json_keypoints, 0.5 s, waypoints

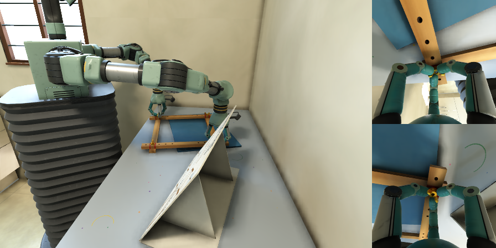R 612 -316 40, 0 0 -100, -64 -77 0, 14, tips 0 -18 131, 13 7 133, -11 5 131. L 459 110 29, -1 1 -100, -10 -99 -1, 10, tips 0 15 131, 8 -5 130, -12 -8 132. Base. Camera 131 -1026 500, 38 83 -41, 91 -40 1
{"right": {"points": [612.0, -316.2, 159.6, 622.7, -303.2, 39.6, 600.9, -329.4, 39.6], "thumb": [0.0, -18.2, 131.4], "index": [13.0, 7.4, 132.9], "middle": [-11.0, 4.6, 131.0]}, "left": {"points": [460.2, 108.8, 148.6, 457.3, 95.6, 28.4, 460.4, 125.2, 28.8], "thumb": [0.0, 15.2, 130.8], "index": [7.6, -4.8, 130.1], "middle": [-12.2, -7.6, 131.8]}, "base": [0.0, 0.0, 0.000]}

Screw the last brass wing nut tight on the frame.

{"right": {"points": [612.6, -315.2, 159.6, 621.2, -319.2, 39.6, 603.1, -310.7, 39.7], "thumb": [0.0, -13.8, 129.0], "index": [3.2, 1.9, 126.4], "middle": [-4.4, 2.7, 126.6]}, "left": {"points": [460.2, 109.2, 148.2, 457.8, 100.8, 28.1, 459.8, 120.8, 28.4], "thumb": [0.0, 8.2, 126.7], "index": [-1.1, -8.5, 125.3], "middle": [-1.2, 6.5, 118.8]}, "base": [-0.1, 0.0, 0.001]}
